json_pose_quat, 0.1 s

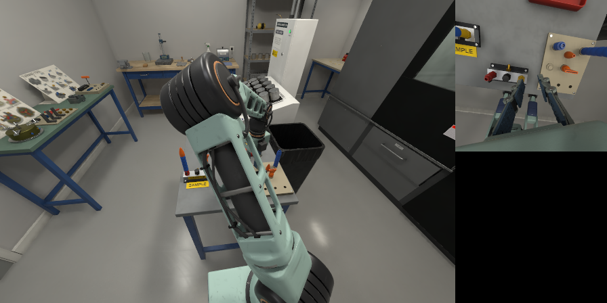R 476 -58 134, 0 -1 -100, 39 -92 1, 36. Base. Camera 3 124 663, 74 -10 -67, -14 -99 0
{"arm": {"position": [0.476, -0.058, 0.134], "rotation": [0.003, 0.980, 0.199, -0.003], "gripper": 0.036}, "base": [0.000, 0.000, 0.000]}

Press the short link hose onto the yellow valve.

{"arm": {"position": [0.507, -0.084, 0.130], "rotation": [0.003, 0.912, 0.410, -0.005]}}
